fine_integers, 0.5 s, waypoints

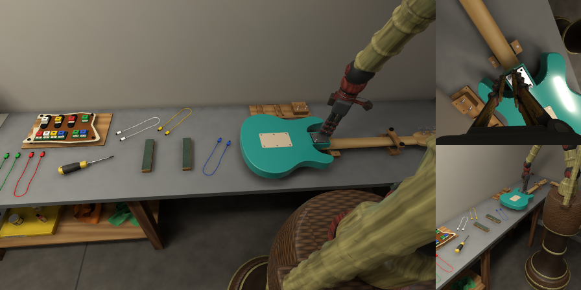R 542 -154 108, 0 0 -100, -87 49 1, 17. Base. Camera -89 362 832, 62 -7 -78, -7 -100 3
54247,-15358,10808,15822,-27107,-65,1682,0,0,0

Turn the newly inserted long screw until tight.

54716,-15395,10401,28434,-13402,11,1683,22,-19,-2
